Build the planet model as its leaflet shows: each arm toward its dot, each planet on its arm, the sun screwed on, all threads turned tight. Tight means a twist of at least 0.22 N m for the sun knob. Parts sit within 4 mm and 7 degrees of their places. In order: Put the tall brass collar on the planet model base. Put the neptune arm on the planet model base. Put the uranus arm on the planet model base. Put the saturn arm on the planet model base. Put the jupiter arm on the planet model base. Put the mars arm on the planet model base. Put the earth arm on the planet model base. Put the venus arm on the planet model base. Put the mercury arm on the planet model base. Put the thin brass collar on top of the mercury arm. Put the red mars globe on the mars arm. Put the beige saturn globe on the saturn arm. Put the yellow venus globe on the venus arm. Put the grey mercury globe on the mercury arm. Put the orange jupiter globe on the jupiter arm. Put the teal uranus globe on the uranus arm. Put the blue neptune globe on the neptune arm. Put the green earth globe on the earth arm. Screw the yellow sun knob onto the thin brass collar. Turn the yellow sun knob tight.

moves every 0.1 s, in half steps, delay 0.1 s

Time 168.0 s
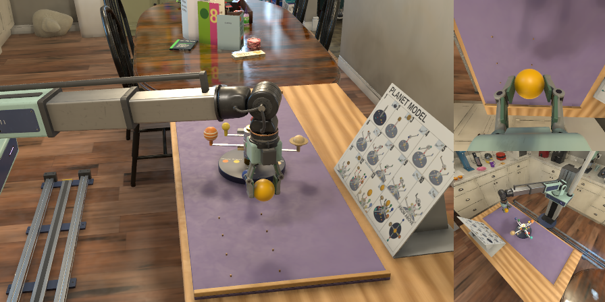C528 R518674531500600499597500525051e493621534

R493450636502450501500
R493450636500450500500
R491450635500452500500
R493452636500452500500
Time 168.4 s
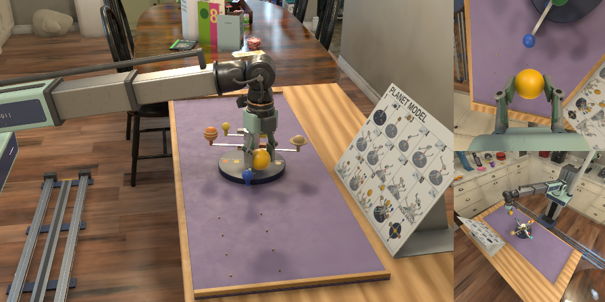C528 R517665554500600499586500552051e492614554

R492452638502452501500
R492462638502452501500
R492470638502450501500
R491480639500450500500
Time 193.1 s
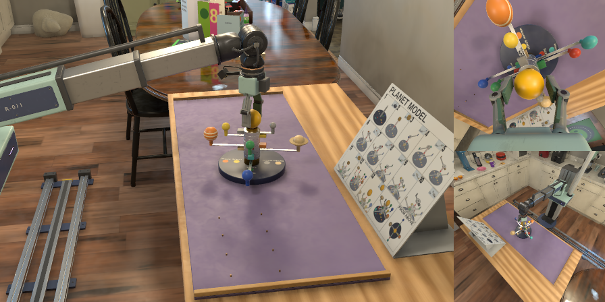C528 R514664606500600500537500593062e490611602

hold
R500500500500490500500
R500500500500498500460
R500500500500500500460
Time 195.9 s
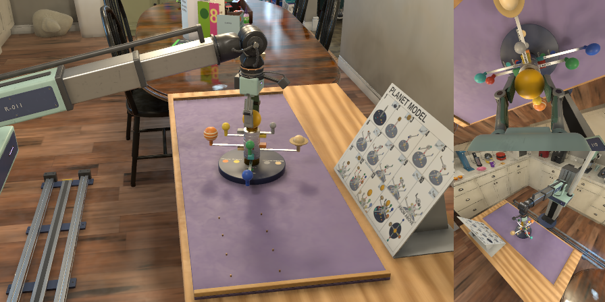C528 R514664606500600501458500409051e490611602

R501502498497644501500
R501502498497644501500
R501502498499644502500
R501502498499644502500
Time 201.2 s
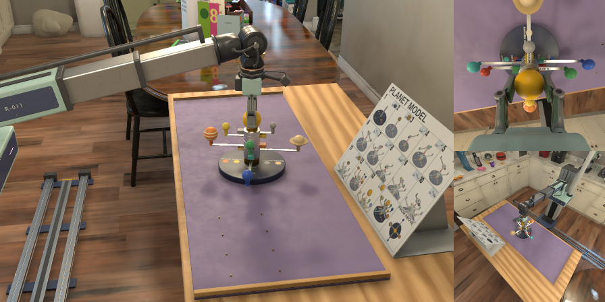C528 R514664606500600500482500402051e490612602

R500500500498642499500
R500500500499642502500
R500500500499642502500
R500500500499642502500
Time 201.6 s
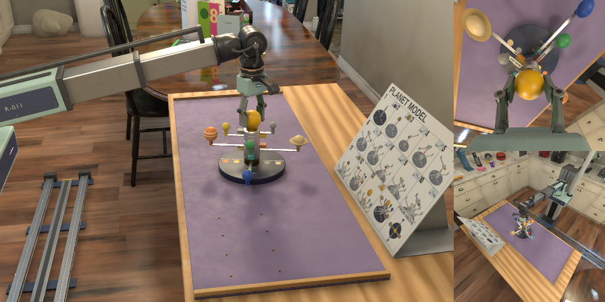C528 R514664606500600500416500446051e490612602

R500500500499644502500
R500500500499636502500
R500500500499598502500
R500500500499554502500
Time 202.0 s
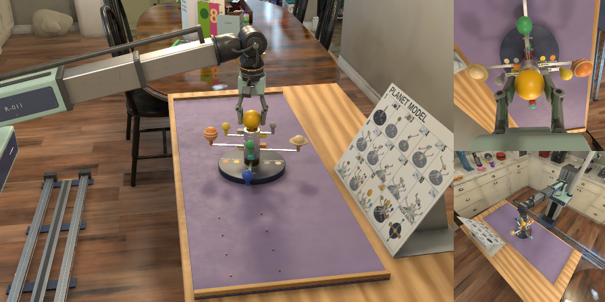C528 R514664606500600500403500523051e490612602

hold
hold
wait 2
R500500500500502500519
hold
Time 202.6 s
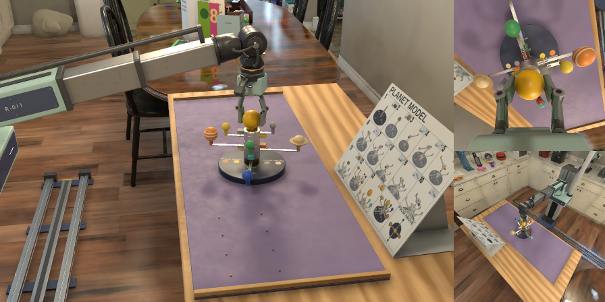C528 R514664606500600500407500536051e490612602

hold
hold
hold
hold
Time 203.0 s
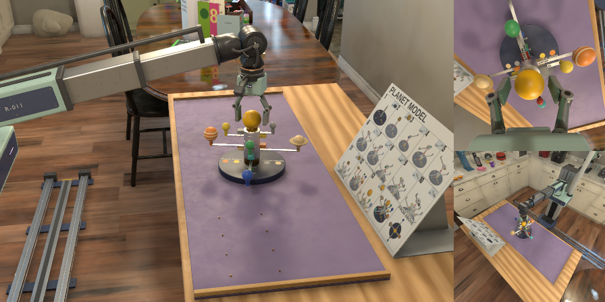C528 R514664606500600500407500536070e490612602

R500484500
R500456500
R498424499500500500526
R494398499
R482386495
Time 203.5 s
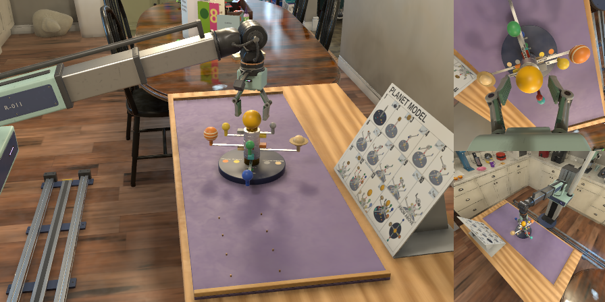C528 R514658606500600500407500537071e490607602

R463380492
R446394490
R438416489
R446446490
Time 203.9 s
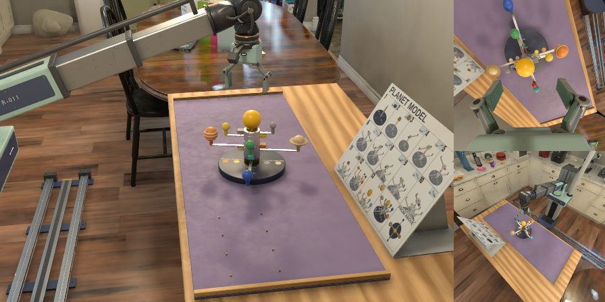C528 R509639605500600500407500537096e486590601

R467474494
R486490497
hold
hold
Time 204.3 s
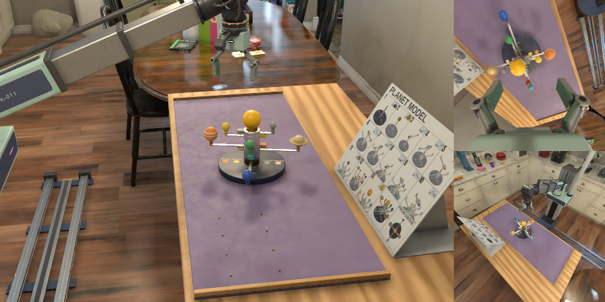C528 R502632604500600500407500537096e479584600

hold
hold
hold
hold
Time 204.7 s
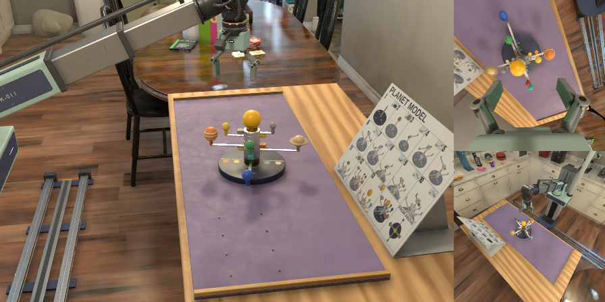C528 R502632604500600500407500537096e479584600

hold
hold
hold
hold
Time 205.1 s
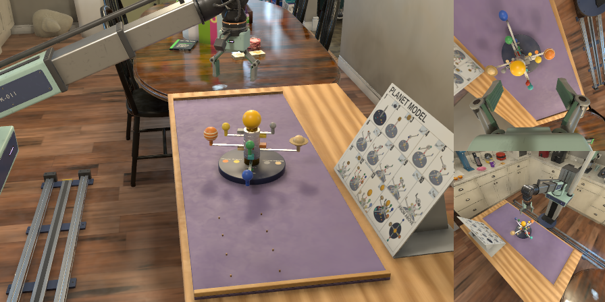C528 R502632604500600500407500537096e479584600

done
